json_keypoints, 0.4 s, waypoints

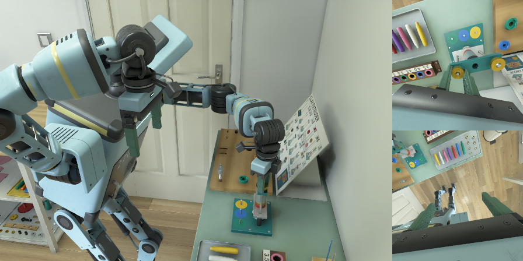R 328 -281 509, 0 0 -100, 0 -100 0, 110. L 580 -3 191, 0 0 -100, 32 95 0, 26. Base. Camera 633 -846 904, -27 81 -52, 95 30 -2
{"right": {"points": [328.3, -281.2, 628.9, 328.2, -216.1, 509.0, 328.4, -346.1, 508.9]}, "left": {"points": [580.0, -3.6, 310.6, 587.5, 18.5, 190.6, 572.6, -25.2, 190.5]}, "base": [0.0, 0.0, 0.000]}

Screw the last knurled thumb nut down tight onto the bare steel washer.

{"right": {"points": [327.6, -281.4, 628.9, 327.6, -216.3, 509.0, 327.8, -346.3, 508.8]}, "left": {"points": [580.7, -3.1, 310.5, 586.8, 4.2, 190.5, 573.3, -11.1, 190.6]}, "base": [-0.1, 0.2, 0.000]}
